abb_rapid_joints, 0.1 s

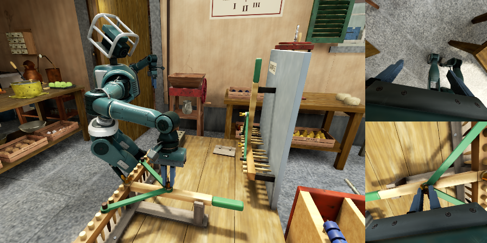R joints 83 107 -90 68 -91 84 -99, 189 -753 148, -5 -9 -100, -87 50 0, 15. L joints 92 74 -65 133 110 -109 63, 298 280 278, 0 0 -100, 0 -100 0, 110. Torso joints 336. Base. Camera 93 -1266 571, 26 89 -37, 96 -28 -1
T_ROB_R: MoveAbsJ [83.0,106.7,-89.7,67.8,-91.3,83.9,-98.8], vmax, fine, tool0;
T_ROB_R: g_MoveTo 14.7;
T_ROB_L: MoveAbsJ [91.8,73.8,-64.8,133.3,109.8,-109.0,63.0], vmax, fine, tool0;
T_ROB_L: g_MoveTo 110.0;
Set_torso [336.1];
Set_base [0.0,0.0,0.0];

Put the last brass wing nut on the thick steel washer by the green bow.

T_ROB_R: MoveAbsJ [82.9,106.7,-90.0,67.8,-91.2,83.6,-98.2], vmax, fine, tool0;
T_ROB_R: g_MoveTo 0.0;
T_ROB_L: MoveAbsJ [91.9,73.7,-64.8,133.2,109.8,-109.0,63.1], vmax, fine, tool0;
